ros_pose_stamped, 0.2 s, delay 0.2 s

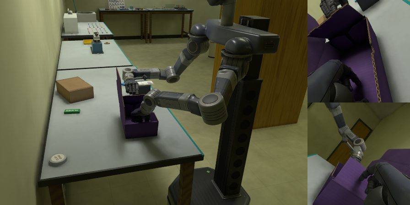R 457 -132 88, 0 69 -72, 0 72 69, 50, tips 15 3 124, 15 91 125, 6 44 74, -10 40 66, -22 39 59. L 456 65 18, 0 -1 -100, -34 94 0, 16, tips 15 -25 124, 15 -70 125, 6 -43 74, -10 -40 66, -22 -39 59. Base. Camera 677 1198 677, -22 -89 -41, -97 23 2
right_pose: {position: {x: 0.4567, y: -0.1323, z: 0.0881}, orientation: {x: 0.000, y: 0.928, z: 0.374, w: 0.000}}
right_gripper: {position: 0.0498}
right_thumb: {thumb_x: 0.0154, thumb_y: 0.0027, thumb_z: 0.1241}
right_index: {index_x: 0.0151, index_y: 0.0914, index_z: 0.1251}
right_middle: {middle_x: 0.0061, middle_y: 0.0437, middle_z: 0.0740}
right_ring: {ring_x: -0.0101, ring_y: 0.0403, ring_z: 0.0659}
right_little: {little_x: -0.0216, little_y: 0.0393, little_z: 0.0591}
left_pose: {position: {x: 0.4557, y: 0.0646, z: 0.0176}, orientation: {x: 0.170, y: -0.985, z: 0.003, w: 0.001}}
left_gripper: {position: 0.0163}
left_thumb: {thumb_x: 0.0154, thumb_y: -0.0251, thumb_z: 0.1243}
left_index: {index_x: 0.0152, index_y: -0.0697, index_z: 0.1252}
left_middle: {middle_x: 0.0058, middle_y: -0.0431, middle_z: 0.0741}
left_ring: {ring_x: -0.0099, ring_y: -0.0401, ring_z: 0.0662}
left_little: {little_x: -0.0217, little_y: -0.0389, little_z: 0.0595}
base: {forward: 0.0000, left: 0.0000, turn_left: 0.000}

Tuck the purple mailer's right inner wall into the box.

right_pose: {position: {x: 0.4573, y: -0.0904, z: 0.0853}, orientation: {x: 0.000, y: 0.924, z: 0.382, w: 0.000}}
right_gripper: {position: 0.0436}
right_thumb: {thumb_x: 0.0153, thumb_y: 0.0057, thumb_z: 0.1241}
right_index: {index_x: 0.0152, index_y: 0.0869, index_z: 0.1251}
right_middle: {middle_x: 0.0060, middle_y: 0.0437, middle_z: 0.0738}
right_ring: {ring_x: -0.0101, ring_y: 0.0403, ring_z: 0.0654}
right_little: {little_x: -0.0213, little_y: 0.0393, little_z: 0.0592}
left_pose: {position: {x: 0.4552, y: 0.0647, z: 0.0105}, orientation: {x: 0.170, y: -0.986, z: 0.003, w: 0.002}}
left_gripper: {position: 0.0129}
left_thumb: {thumb_x: 0.0166, thumb_y: -0.0286, thumb_z: 0.1235}
left_index: {index_x: 0.0139, index_y: -0.0705, index_z: 0.1258}
left_middle: {middle_x: 0.0057, middle_y: -0.0431, middle_z: 0.0742}
left_ring: {ring_x: -0.0100, ring_y: -0.0402, ring_z: 0.0658}
left_little: {little_x: -0.0213, little_y: -0.0390, little_z: 0.0592}
